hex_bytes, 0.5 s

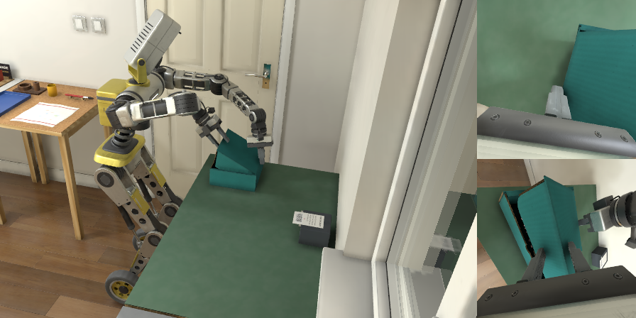R -26 965 1780, 65 74 -14, 72 -67 -16, 45. L 157 1033 1741, 16 96 -25, -96 21 18, 0. Base. Camera 1124, 2 51 86, 100 -5 0

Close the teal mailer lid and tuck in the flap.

7FE7DE8478318007FB97B800800800800800800FFF800800800
